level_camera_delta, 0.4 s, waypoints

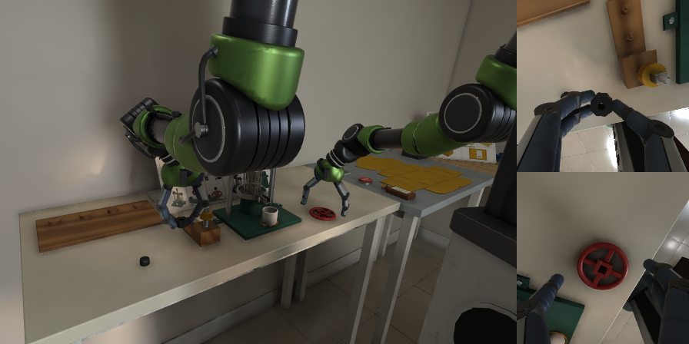R 239 385 876, 0 100 0, 91 0 -42, 113, tips 0 -66 146, 12 65 147, -12 65 147. L -150 335 625, 0 100 0, 96 0 29, 22, tips 0 20 145, 12 -19 146, -12 -20 146. Base. Camera 1242, 2 31 95, 100 -8 0

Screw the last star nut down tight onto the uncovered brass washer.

R500500500500500500501t500500500i500500500m500500499 L530393561500442500485t500491497i500508498m500506498
